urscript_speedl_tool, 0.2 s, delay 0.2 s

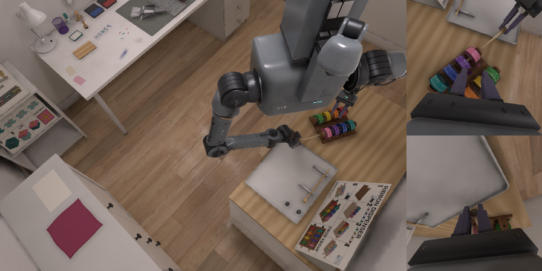R 387 1426 627, 49 86 14, -29 0 96, 18. L 593 1345 748, -33 81 -48, -83 0 56, 33. Base. Camera 1472, -8 90 43, 100 9 0

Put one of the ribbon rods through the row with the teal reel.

speedl(in_tool([-0.122, -0.002, 0.071, 0.02, 0.04, -0.01]), a=5) # right
rq_move(254) # right
speedl(in_tool([0.000, 0.000, 0.000, 0.00, 0.00, 0.00]), a=5) # left
rq_move(165) # left
set_base([0.000, 0.000, 0.00])
